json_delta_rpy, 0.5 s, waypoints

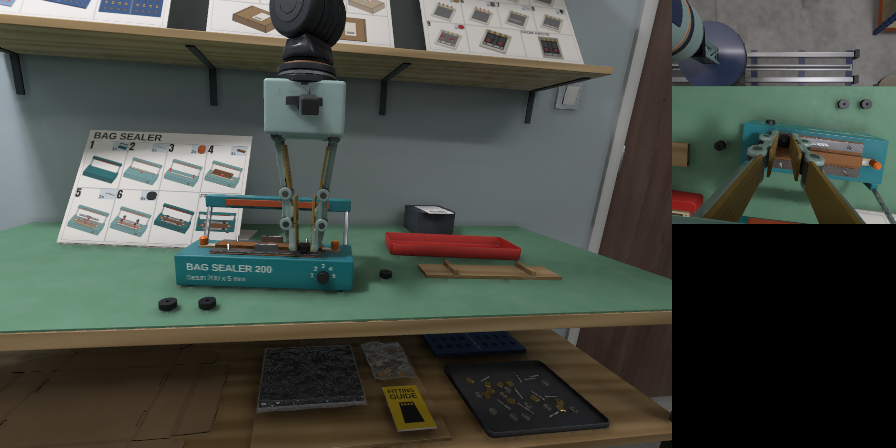R 520 -418 94, 0 0 -100, 99 -14 0, 22. Base. Camera 540 101 237, -14 -96 -23, -99 13 4

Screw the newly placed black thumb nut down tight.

{"arm": {"position": {"x": 0.0, "y": -0.2, "z": 0.0}, "rotation": {"roll": 0.0, "pitch": 0.0, "yaw": -25.7}, "grip": 0.10}, "base": {"forward": -0.2, "left": 0.0, "turn_left": 0.0}}
